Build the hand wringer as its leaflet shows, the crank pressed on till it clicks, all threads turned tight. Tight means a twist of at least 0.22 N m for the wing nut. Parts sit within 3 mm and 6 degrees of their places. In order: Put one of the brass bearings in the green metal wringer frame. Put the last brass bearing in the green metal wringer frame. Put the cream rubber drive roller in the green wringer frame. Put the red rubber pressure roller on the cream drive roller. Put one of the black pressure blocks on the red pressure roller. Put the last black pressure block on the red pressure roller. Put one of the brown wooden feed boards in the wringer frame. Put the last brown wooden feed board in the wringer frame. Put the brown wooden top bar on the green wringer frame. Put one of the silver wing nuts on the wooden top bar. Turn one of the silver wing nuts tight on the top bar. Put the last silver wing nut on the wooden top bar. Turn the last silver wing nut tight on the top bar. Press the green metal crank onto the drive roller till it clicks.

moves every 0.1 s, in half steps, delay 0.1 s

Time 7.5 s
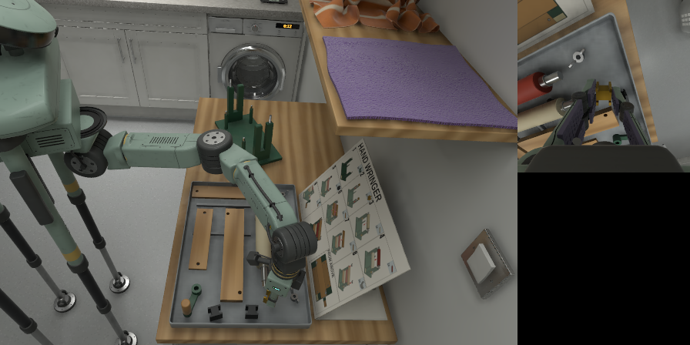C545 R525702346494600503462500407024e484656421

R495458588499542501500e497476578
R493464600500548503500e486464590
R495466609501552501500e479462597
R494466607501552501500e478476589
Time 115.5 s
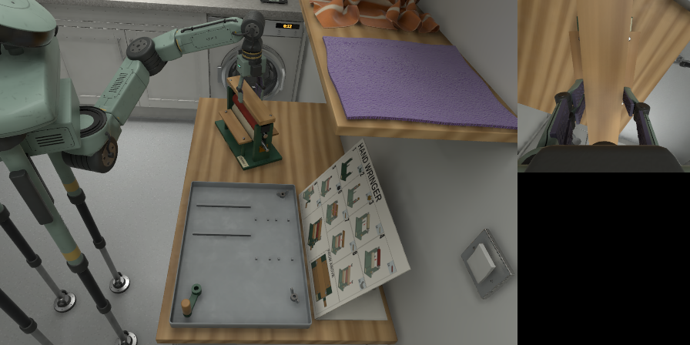C545 R504670511500600500410500456057e419640511

R500510500
R500508500
R500508500
R500508500
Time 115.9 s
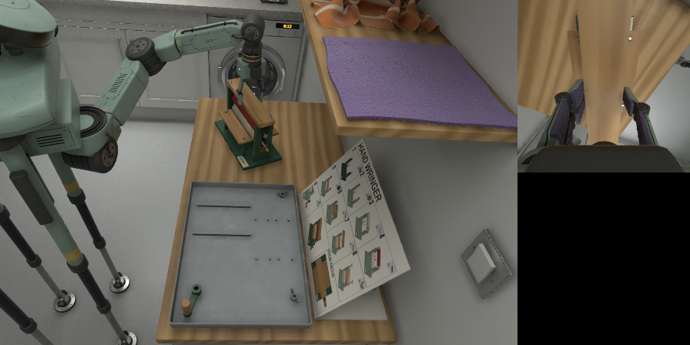C545 R504673511500600500410500456057e419640511

hold
hold
R500500500
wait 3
R500500500500500500511
hold
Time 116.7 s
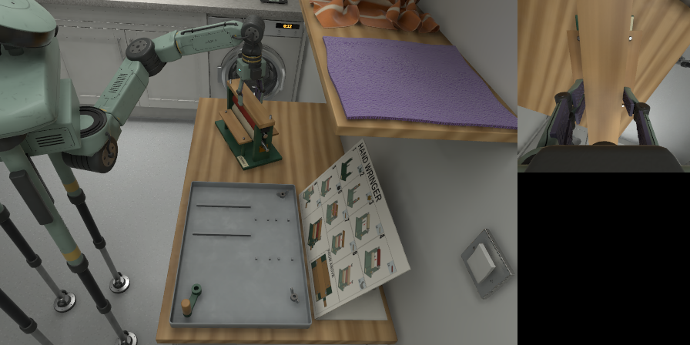C545 R504673511500600500410500456057e419641511

hold
hold
hold
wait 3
R501490499
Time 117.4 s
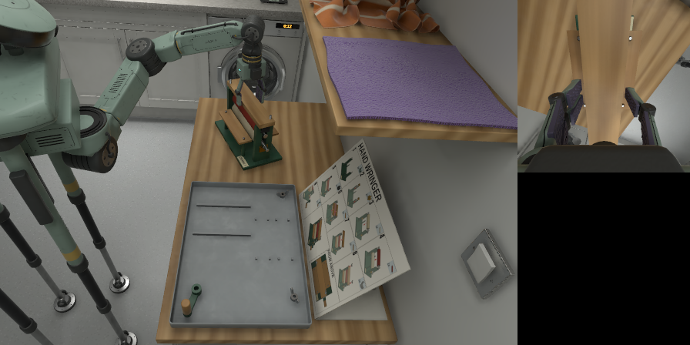C545 R504673511500600500410500456068e419641511

R503478495500498500460
R506464486500492500460
R513458472500486500460
R524464446500476500464e528470478
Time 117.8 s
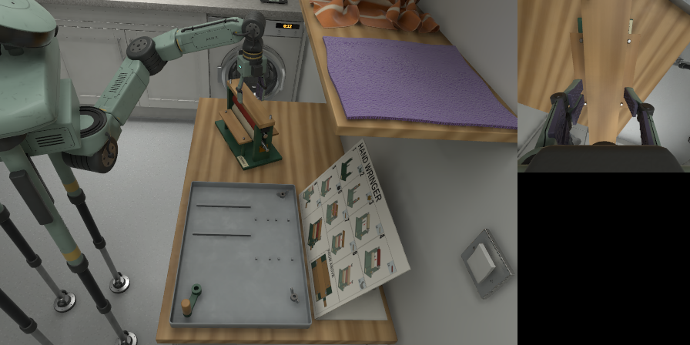C545 R505667509500600500412500453058e421637509

R534474424500466500500e535470474
R540482410500458500500e543472470
R544488405500454500500e549476467
R545494401500452500500e552478465
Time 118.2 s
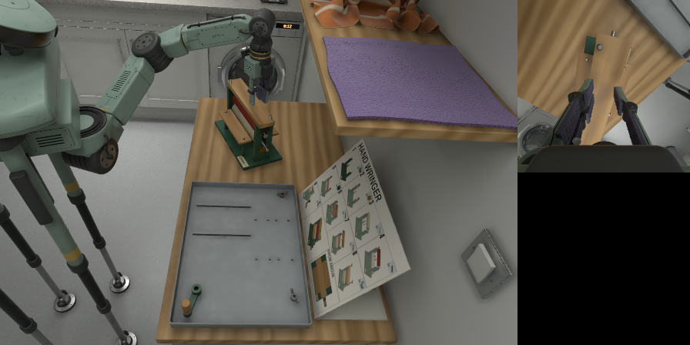C545 R513662492500600500428500431026e430631502

R544500402500452500500e550482463
R542512409499454501500e546488464
R539524414497458500500e544496469
R534548427499464499500e535508479
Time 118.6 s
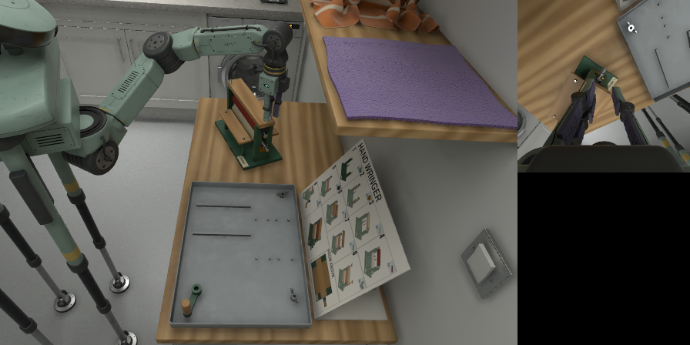C545 R522663473500600500453500412026e439628496

R529574434500468500500e532520488
R529592436500468500500e533528492
R527596441499470499500e537546496
R526600439499472499500e543562497
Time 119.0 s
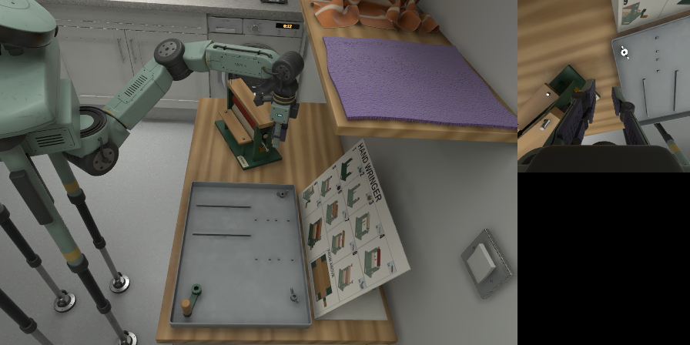C545 R529680456499600500481500402026e449635492

R527596443499474499500
R524588449499476499500
R517580458500480500500
R511556474500486500500
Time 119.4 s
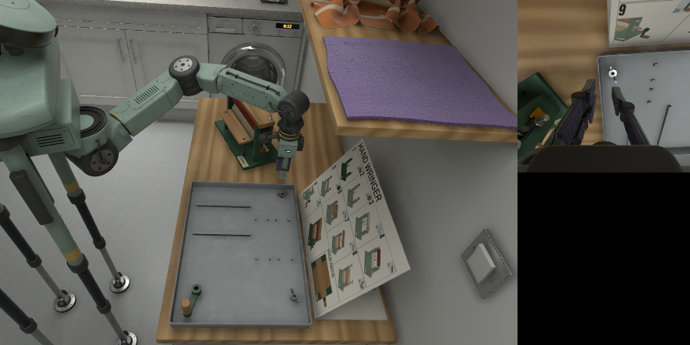C545 R534698445500600500498500400026e456644490

R508534485499492499500e509510495
R503514495
hold
R500500500
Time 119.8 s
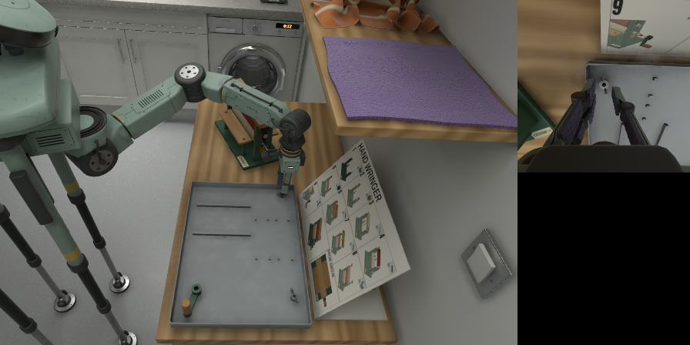C545 R536707441500600500505500400026e459647488

hold
hold
R500506500
R500514500
R500524500
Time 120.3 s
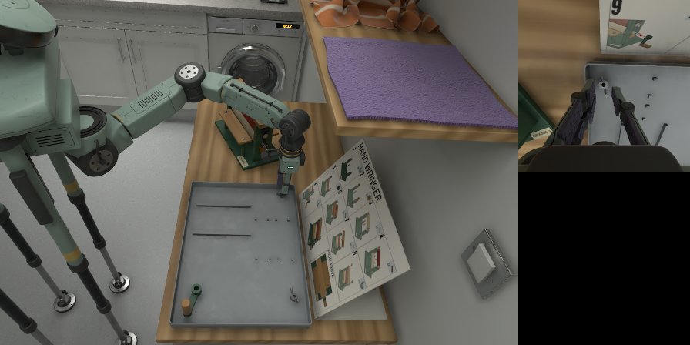C545 R536708441500600499505499400026e459648489

R500530500
R500532500
R500528500
R500520500
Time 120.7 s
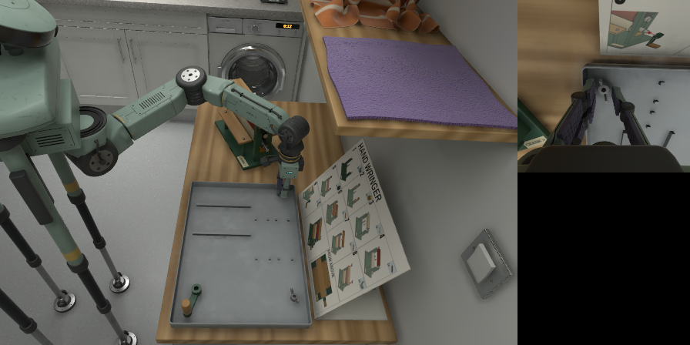C545 R536714441500600499505499400026e460651489

R500514500
hold
R500502500
R500500500501500499474
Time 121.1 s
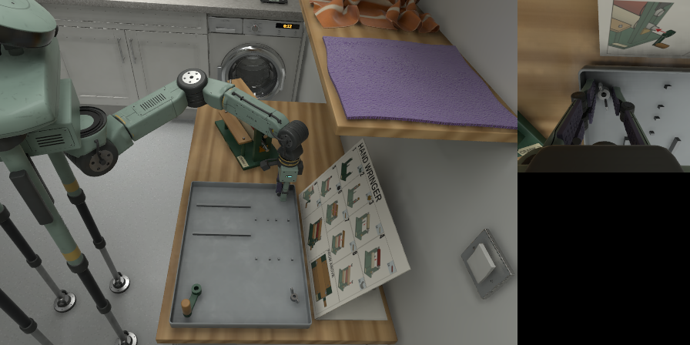C545 R536717441500600499505499400026e460653490

hold
hold
hold
hold
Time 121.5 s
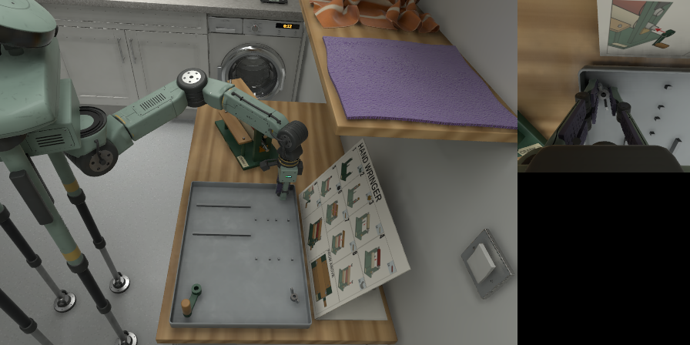C545 R536717441501600500505500400017e460652490

hold
hold
hold
hold
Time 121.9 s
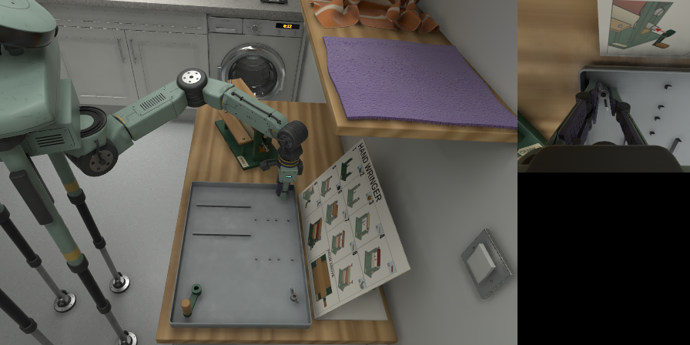C545 R536717441501600500505500400016e460652490

hold
R500484500e500488497
R499466501500498500500e499478496
R497442508500492500500e490466498
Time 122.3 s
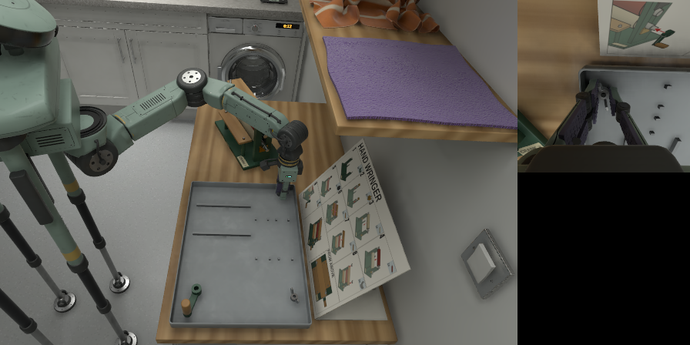C545 R536715441500600500505500400016e459650489

R495422518500482500500
R491412535499464501500
R486410550500446503500e467448508
R483414559501438501500
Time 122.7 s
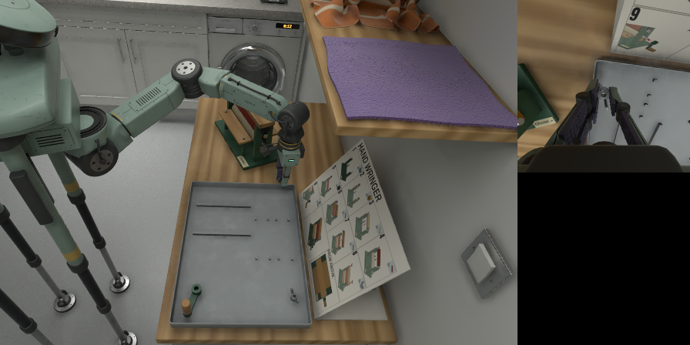C545 R535698447500600500525499403016e454640490

R481412560500436500500e464462514
R481412560500434500500e472478514
R482414561500434503500e473472506
R482416561501434501500e472460498
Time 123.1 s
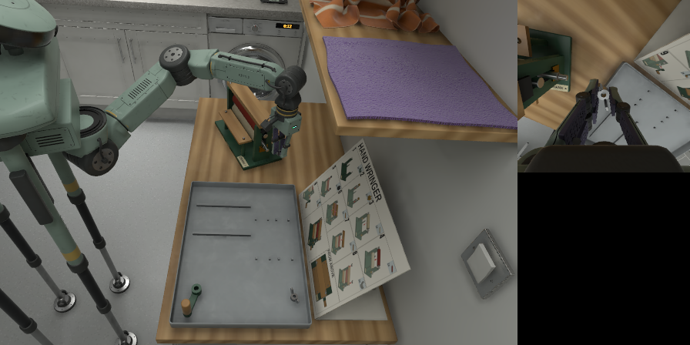C545 R531681458501600500563500423016e448635493

R482420561500434500500e472462498
R481436565500430500500e477484507
R479458570501428501500
R481484565501430501500
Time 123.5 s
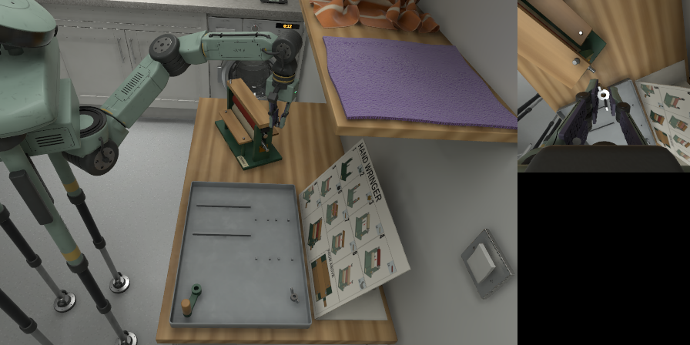C545 R527664472500600500594500465016e443628493

R483502556500438500500
R489512539500458500500
R495514521500480500500
R497508508501490501500
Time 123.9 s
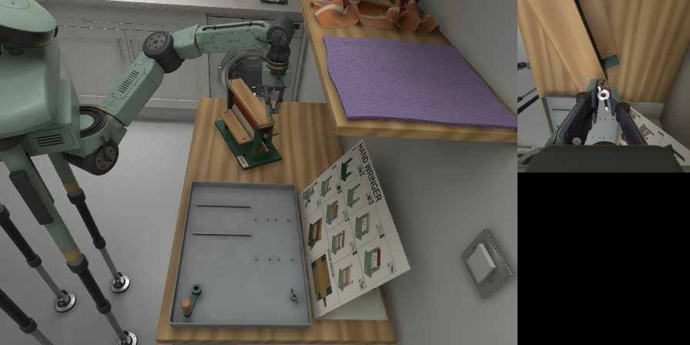C545 R523663484500600500600500508016e438628496

R499502501
hold
hold
R500502500
R499504501
